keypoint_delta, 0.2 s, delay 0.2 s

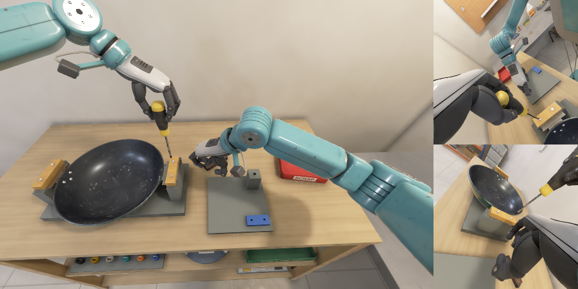R -23 433 313, 0 100 0, -90 0 44, 23, tips 16 21 106, 17 73 108, 6 44 74. L -140 265 362, 0 100 0, -100 0 -2, 23, tips 15 -26 125, 24 -64 126, 7 -63 126. Base. Head -3 46. Camera 576, 0 72 70, 100 0 0

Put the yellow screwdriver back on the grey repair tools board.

R503509521499499497502499502t500500500i500500500m500500500 L500500501515500500485500500t503481495i498511496m499508497 B500500500
